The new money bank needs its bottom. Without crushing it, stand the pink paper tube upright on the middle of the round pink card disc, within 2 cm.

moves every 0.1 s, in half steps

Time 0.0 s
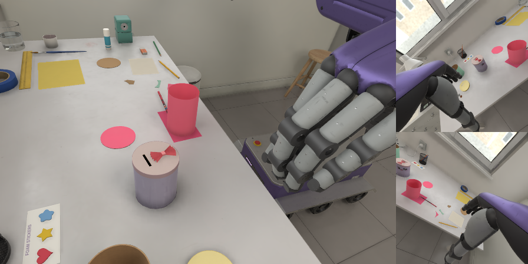C540 R514548500500600500405500469168t526482716i537682718m507683719r478684713l451681680e531499630 L560565324500600500595500531168t526518716i537318718m507317719r478316713l451319680e685567313

R503498501 L503498501
Li499500500m500503500
Li496500500m500534497r500518502l500504502
Li493500499m501577474r501572489l503539511
Li492500499m503593433r503602448l510593492
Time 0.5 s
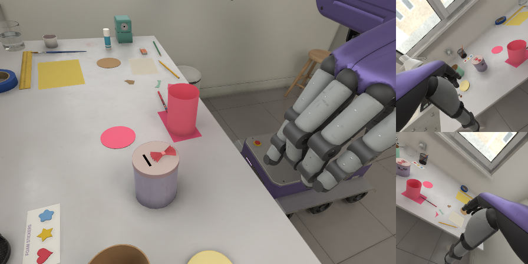C540 R514548500500600500405500469168t526482716i537682718m507683719r478684713l451681680e531499630 L560565324501600500595500531144t526519716i531318718m508379704r478369709l453346689e685567313

Li494499499m503566426r504586407l513605443
Lm503527448r503538420l509565421
R503498501 Li499500500r501506459l502517439
Lm500501489l500499478
Lm500500492r501500497l500497492
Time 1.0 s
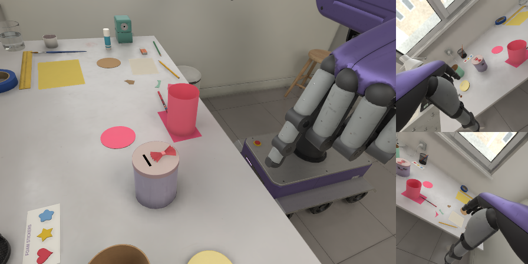C540 R514548500500600500405500469168t526482716i537682718m507683719r478684713l451681680e531499630 L560565324500600500595500531122t526519716i527317717m511424633r482430617l462433609e685567313

Ll501498495
hold
hold
hold
L499498509t500494501i500514502
L492500520499498503500t500488501i500519502
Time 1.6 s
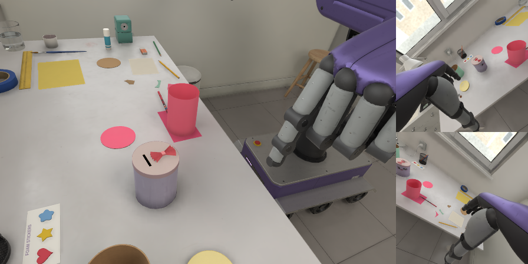C540 R514548500500600500405500469168t526482716i537682718m507683719r478684713l451681680e531499630 L560565325500600500595500531113t526515717i527327719m511424630r483430616l463431605e684567313

L482500538497494503500t500488501i500516501
L472502554498494505500t500487500i500512500
L461502571498494505500t500487500i500513500e448492508
L455504579498494505500t500487500i500513500e438488511
L452502582498494505500t500487500i500512500e424504524
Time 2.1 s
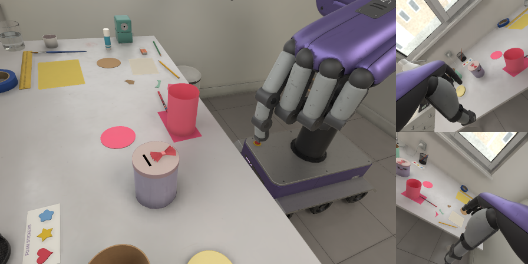C540 R514548500500600500405500469168t526482716i537682718m507683719r478684713l451681680e531499630 L550566342497600497593504538080t527493718i527350719m511424630r483430616l463431605e674566314

L452502587500496506500t500488500i500512500
L451502585500496506500t500488500i500512500
L451502585500496506500t500489500i500512500e428494525
L453504584498496505500t500489500i500512500e432486524
L453502584498496507500t500490500i500512500e426502538
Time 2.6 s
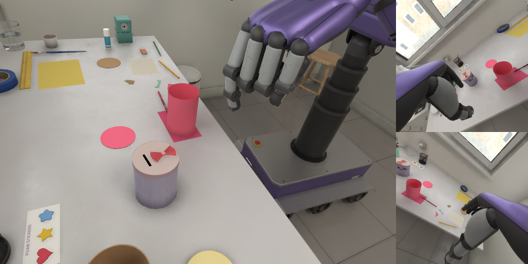C540 R514548500500600500405500469168t526482716i537682718m507683719r478684713l451681680e531499630 L536567364494600494590508543052t526475718i527369719m511424630r483430616l463431605e655566322

L454504586500496506500t500490500i500512500e424516550
L453506584500496506500t500490500i499512500
L452504582500496506500t500490500i499512500
L453506584500496506500t500490500i500512500
L453510584498494507500t500488500i501513500
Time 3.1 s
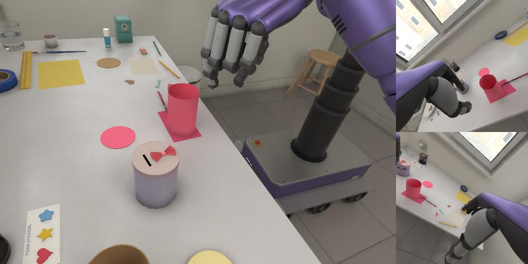C540 R514548500500600500405500469168t526482716i537682718m507683719r478684713l451681680e531499630 L523569386490599493587512548028t526460718i527388720m511424629r483430616l463431605e634568336

L453514584498494507500t500487500i500506500
L457520578498496505500t500487500i501505500m499499501e447512554
L464524568498496505500t500489500e459514548
L472526552498496507500t500500499i501505499m499500500r500499499l501500499e475520538
L480526539501496508500t500498499i501507498m500500495r500499496l501500496e487522530
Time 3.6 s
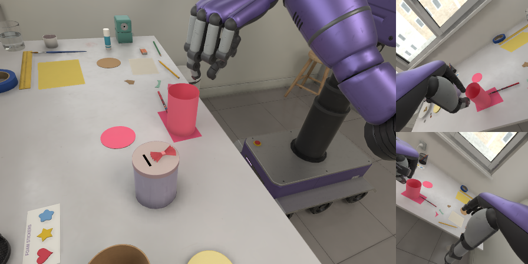C540 R514548500500600500405500469168t526482716i537682718m507683719r478684713l451681680e531499630 L512576404486599490583517553009t527446717i529396719m510424630r483430615l463431604e620570350

L490522525500496506500t500501500i500501500m500500499r499500500l501500500
L494516515t500496500i500501500m500500499r499500500l500500499
L498506507501500504500t500493499i500503499m500500496r500499497l500499497
Lt500491498i501506498m500500494r500500495l501499495
L504498499t500502501i500497501m500500503r500500502l501501502
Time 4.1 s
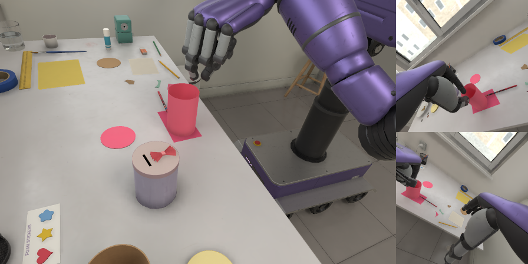C540 R514548500500600500405500469168t526482716i537682718m507683719r478684713l451681680e531499630 L510578406484598489582520554000t527438716i530403717m510424624r483429610l463430600e619573353

Lt500502501i500497501m500500504r500500503l501501503
Li499493502r500500504l500500503
Lm500500502r500500502l500500501
L503496501
L504496501i499499500
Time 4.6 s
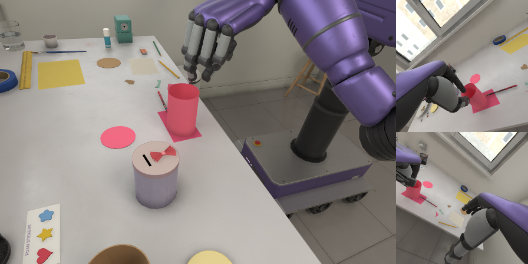C540 R514548500500600500405500469168t526482716i537682718m507683719r478684713l451681680e531499630 L511579406484598490582519554005t527441717i529395720m510424630r483430615l463432604e620573353

hold
hold
hold
L501504502
L501514502
L503530501
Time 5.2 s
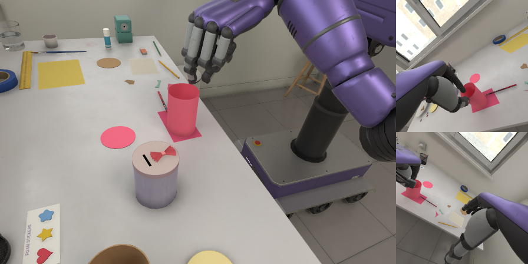C540 R514548500500600500405500469168t526482716i537682718m507683719r478684713l451681680e531499630 L511580406484598490582519554005t527441717i528396720m510424630r483430616l463432604e620574353

L503540501
L501542504500500500500
L501536504t499497501i500504500
L501530502i500505500
L502522499t500496500e506508500
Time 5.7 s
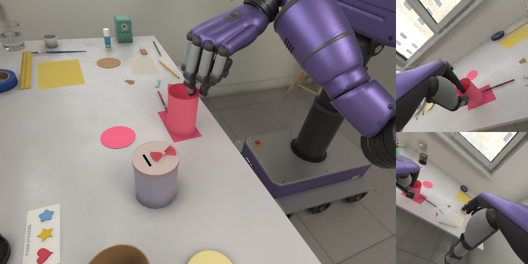C540 R514548500500600500405500469168t526482716i537682718m507683719r478684713l451681680e531499630 L510591407484598489582519554001t526438718i528399720m510424630r483430616l463432604e624579353

L503514501500500500500t500494500i500505500
L503508501i500505500
Lt500495500i500505500
Lt500495500i500506500
Lt500495500
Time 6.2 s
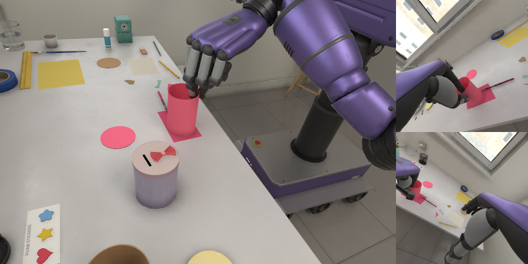C540 R514548500500600500405500469168t526482716i537682718m507683719r478684713l451681680e531499630 L511593407484598489582519554000t526432718i528406720m510424630r483430616l463432604e625580352

Lt500495500i501506499
Lt500493499i501507498
Lt500496499i501505499
Lt500494498i501508498m501500496r500499497l501500498
Lm501501494r500500495l501499496
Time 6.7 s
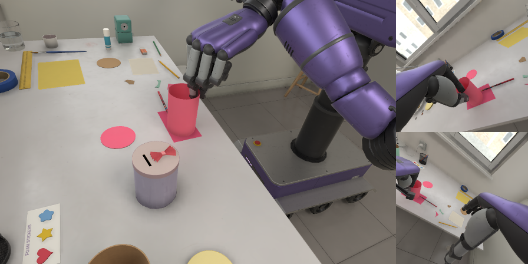C540 R514548500500600500405500469168t526482716i537682718m507683719r478684713l451681680e531499630 L511593407484598490582519554000t526432719i529407721m511424628r483429614l463431603e625580352

Lt500492498r500500495l501499496
Lm500500495r500500495l501499496
L501496496500506500500m500499496r500499496l500499496
L499492492500514500500i501507498m500499496
L499488484500526500500r499498498
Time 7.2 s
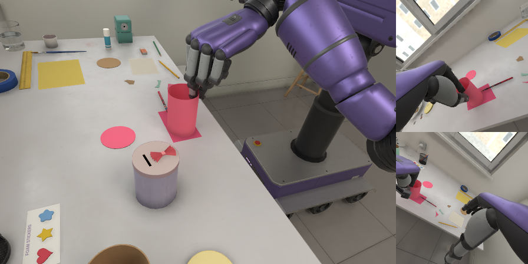C540 R514548500500600500405500469168t526482716i537682718m507683719r478684713l451681680e531499630 L510592405484598490586519548000t526431719i528407721m511424620r483429607l462430597e626579350

L498488477500534500500
L495488474501536502500
L494490477503536503500r500500499
L492486477503538503500
L492482477503536503500e542484458
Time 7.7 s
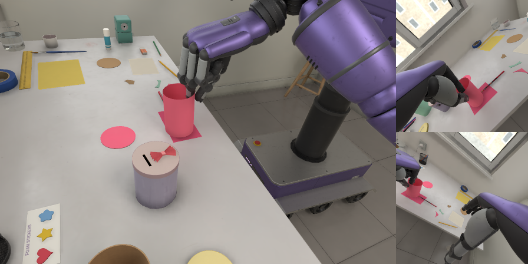C540 R514548500500600500405500469168t526482716i537682718m507683719r478684713l451681680e531499630 L508590400483598494597517516000t526431719i528407721m511424620r483428606l462430596e637576338

L493476481504528505500e530484471
L496476489504518505500e517490483
L499484496503508503500
L500492500503502503500
hold
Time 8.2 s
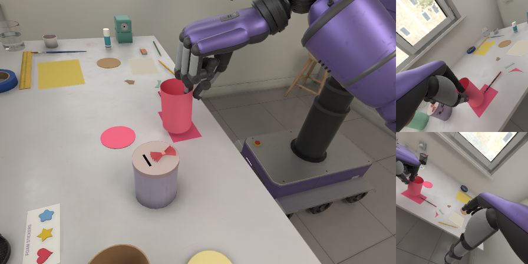C540 R514548500500600500405500469168t526482716i537682718m507683719r478684713l451681680e531499630 L507587398482598498598518505000t526431719i528407721m511424620r483428606l462430596e642572332

hold
hold
hold
hold
hold
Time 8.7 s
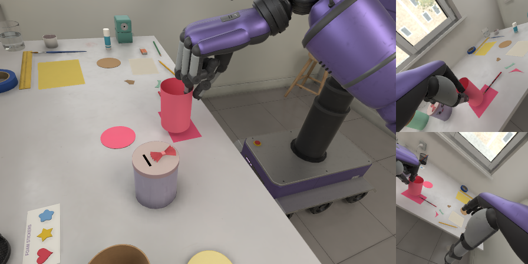C540 R514548500500600500405500469168t526482716i537682718m507683719r478684713l451681680e531499630 L507587398481598499598519505000t526431719i528407721m511424620r483428606l462430596e642572332

hold
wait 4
L493498498
L483496493
L466496487
L449494482
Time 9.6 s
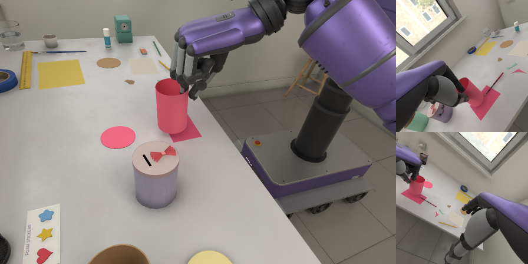C540 R514548500500600500405500469168t526482716i537682718m507683719r478684713l451681680e531499630 L502587396482598499598518505000t526431719i528407721m511424620r483428606l462430596e640571333

L433492477
L421490473
L415490470
L415490468
L422492470e457486530
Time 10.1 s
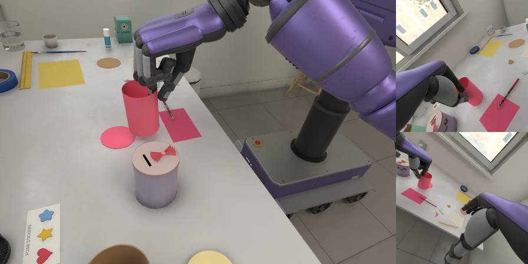C540 R514548500500600500405500469168t526482716i537682718m507683719r478684713l451681680e531499630 L484586390485599499599516504000t526431719i528407721m511424620r483428606l462430596e628566340

L432496475
L444500479
L459506487
L478508491
L490510497
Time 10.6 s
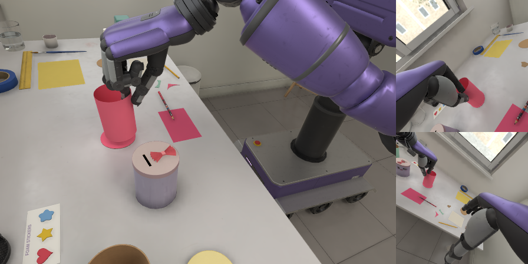C540 R514548500500600500405500469168t526482716i537682718m507683719r478684713l451681680e531499630 L468587384484599499599516504000t526431719i528407721m511424620r483428606l462430596e621563345

L497506499
hold
L503496501
L503496501499500503500
hold
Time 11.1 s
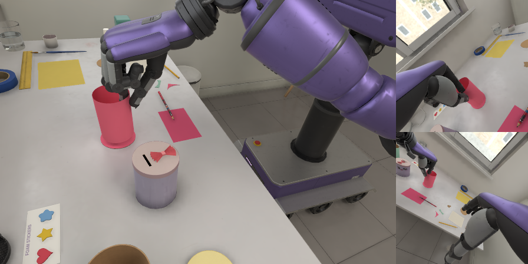C540 R514548500500600500405500469168t526482716i537682718m507683719r478684713l451681680e531499630 L467588384481598499598519505000t526431719i528407721m511424620r483428606l462430596e622564345

hold
hold
hold
L504500501
L504506501
L503512501
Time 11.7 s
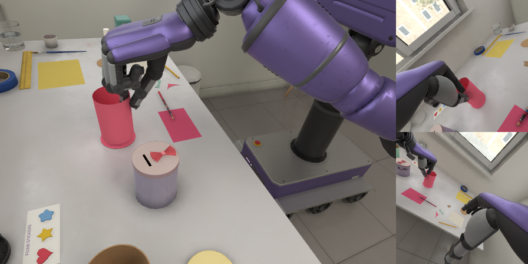C540 R514548500500600500405500469168t526482716i537682718m507683719r478684713l451681680e531499630 L467589384481598498598519505000t526431719i528407721m511424620r483428606l462430596e622565344

L503514501
L503512501
L503508501
L503504501
L503502501
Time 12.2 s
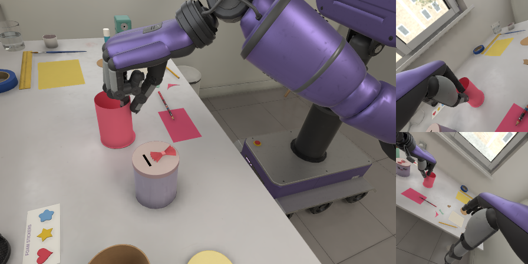C540 R514548500500600500405500469168t526482716i537682718m507683719r478684713l451681680e531499630 L467592384481598498598519505000t526431719i528407721m511424620r483428606l462430596e623567345

hold
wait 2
Lt501494498i501506498m500500501r500500501
L503496501t501501498i500499499m500500504r500500503l501500503
Lt500508499i499491499r500500503l500501503
L503492501t501511499i499488499m500500504r500500504l500501503
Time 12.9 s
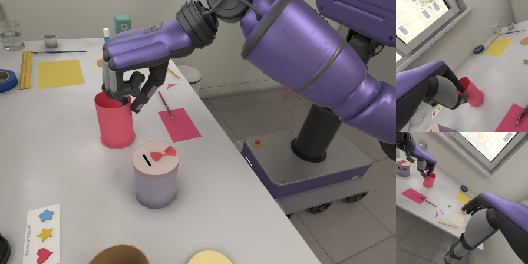C540 R514548500500600500405500469168t526482716i537682718m507683719r478684713l451681680e531499630 L467592384481598498598519505000t526435718i528402720m511424623r483428609l462430599e623567345

L503484501t500510500i499488500m500500504r500500504l500500503
L503472501t500505500i499494500m499500504l501500503
L501454502m499500504r500500504l501500503
L503434501m500500503r500501503
L511414500l501501502e473454503
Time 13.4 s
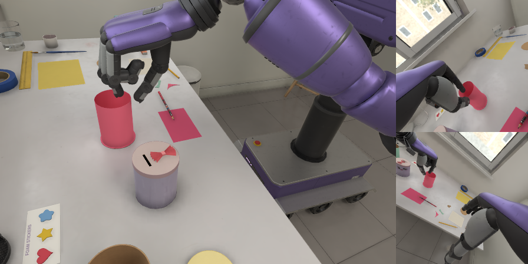C540 R514548500500600500405500469168t526482716i537682718m507683719r478684713l451681680e531499630 L467581384480598498598520505008t526443718i527394720m511424629r483429615l463431603e621563344

L522404501t500504500i499496500m500500501
L537416502t500512500i499488500
L546438503501500497500t500520500i499482500
L539462501t500524500i500481500m499501500
L528478501t500526500i500477500
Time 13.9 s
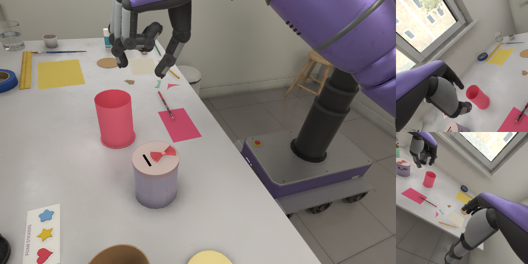C540 R514548500500600500405500469168t526482716i537682718m507683719r478684713l451681680e531499630 L475564384479598498598521505036t526462718i527376720m511424630r483429615l463432604e622555340

L515490501t500526500i500472500m499500500
Lt500526500i500470500
Lt500525500i499471500m501500500
Lt500526499i499474499
Lt501519499i500479497
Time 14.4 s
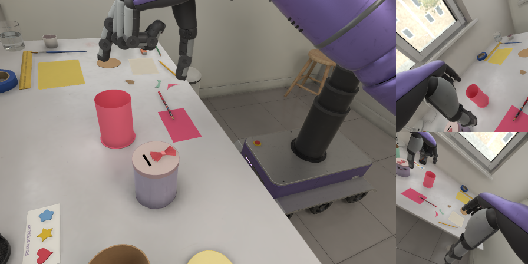C540 R514548500500600500405500469168t526482716i537682718m507683719r478684713l451681680e531499630 L477563384481598499598519505108t526509718i526326719m511424630r483429615l463432604e622554339

Lt501512499
Lt500507499
Li500498500
hold
hold
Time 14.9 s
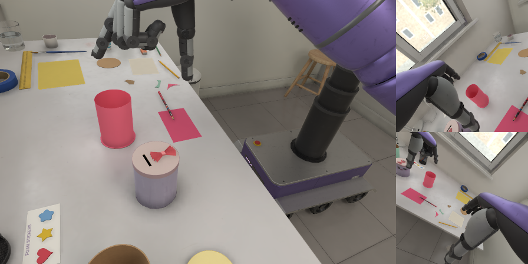C540 R514548500500600500405500469168t526482716i537682718m507683719r478684713l451681680e531499630 L477564384481598499598519505122t526518716i526317717m511424630r483429615l463432604e622554340

hold
hold
hold
hold
hold
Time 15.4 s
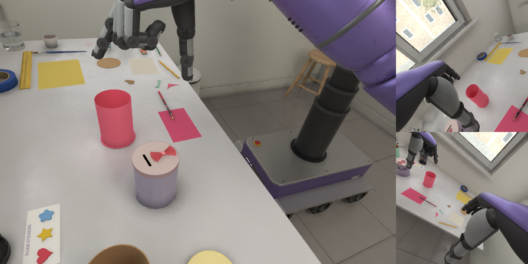C540 R514548500500600500405500469168t526482716i537682718m507683719r478684713l451681680e531499630 L477564384481598499598519505122t526518716i526318717m511424630r483429615l463432604e622554340

hold
hold
hold
hold
hold
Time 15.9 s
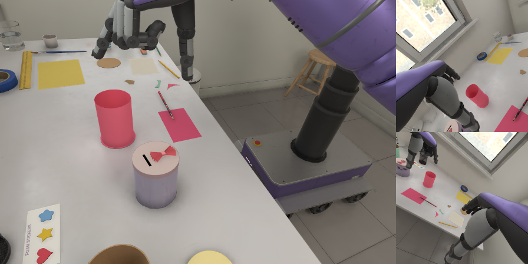C540 R514548500500600500405500469168t526482716i537682718m507683719r478684713l451681680e531499630 L477564384481598499598519505122t526518716i526318717m511424630r483429615l463432604e622554340

done
